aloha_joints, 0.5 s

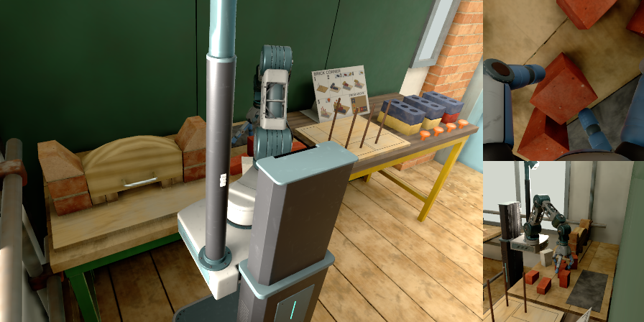R joints 58 -31 21 110 0 50 -28, 476 -308 82, 0 0 -100, 100 1 0, 68, tips 0 -43 157, 123 0 138, 0 43 157, -123 0 139. Torso joints 575. Base. Camera -562 424 783, 71 -45 -55, -50 -86 7
[1.010, -0.535, 0.360, 1.914, -0.001, 0.867, -0.483, 0.42, 0.000, -0.043, 0.157, 0.123, 0.000, 0.138, 0.000, 0.043, 0.157, -0.123, 0.000, 0.139, 0.575, 0.000, 0.000, 0.000]

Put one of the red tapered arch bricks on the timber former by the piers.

[1.010, -0.536, 0.369, 1.921, 0.000, 0.849, -0.483, 0.35, 0.000, -0.036, 0.157, 0.124, 0.000, 0.138, 0.000, 0.036, 0.157, -0.124, 0.000, 0.138, 0.575, 0.000, 0.000, 0.000]
